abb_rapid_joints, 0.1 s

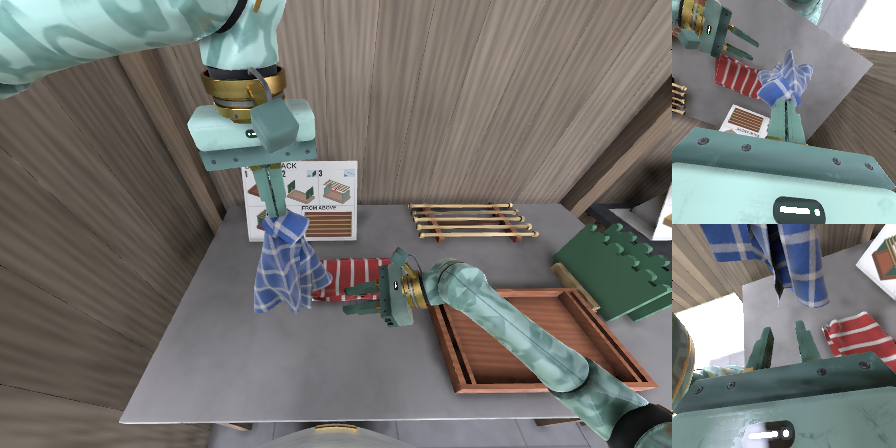R joints 18 36 -37 120 97 -65 -25, 348 -30 215, 8 88 -46, 99 -10 -2, 31. L joints 117 27 -83 110 158 -123 -37, 349 80 475, 1 0 -100, -24 97 0, 2. Torso joints 445. Base. Head 0 44. Camera 117 0 665, 72 0 -69, 0 -100 0
T_ROB_R: MoveAbsJ [17.9,36.5,-37.3,119.9,97.0,-65.3,-25.4], vmax, fine, tool0;
T_ROB_R: g_MoveTo 31.4;
T_ROB_L: MoveAbsJ [116.9,27.4,-83.0,110.3,158.5,-122.8,-37.4], vmax, fine, tool0;
T_ROB_L: g_MoveTo 1.5;
Set_torso [445.0];
Set_base [0.0,0.0,0.0];
Set_head [0.0,44.0];

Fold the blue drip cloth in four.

T_ROB_R: MoveAbsJ [14.7,34.8,-36.3,119.9,94.8,-61.7,-26.7], vmax, fine, tool0;
T_ROB_L: MoveAbsJ [117.0,27.4,-82.9,110.4,158.5,-122.8,-37.4], vmax, fine, tool0;
T_ROB_L: g_MoveTo 0.0;
